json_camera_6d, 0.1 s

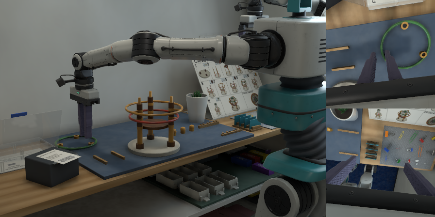R 377 -225 1897, -1 97 25, 78 -15 61, 128. L -275 89 1600, -1 97 24, -63 -19 75, 24. Base. Camera 552, 0 -97 -25
{"right": {"position": [0.377, -0.225, 1.897], "rotation": [-0.626, -0.196, 0.755, 0.780, -0.151, 0.608], "gripper": 0.128}, "left": {"position": [-0.275, 0.089, 1.600], "rotation": [-0.776, 0.146, -0.613, -0.630, -0.194, 0.752], "gripper": 0.024}, "base": [0.000, 0.000, 0.000]}

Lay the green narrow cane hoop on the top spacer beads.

{"right": {"position": [0.377, -0.225, 1.897], "rotation": [-0.626, -0.195, 0.755, 0.780, -0.151, 0.608], "gripper": 0.128}, "left": {"position": [-0.277, 0.096, 1.603], "rotation": [-0.776, 0.151, -0.612, -0.631, -0.197, 0.751], "gripper": 0.024}, "base": [0.000, 0.000, 0.000]}
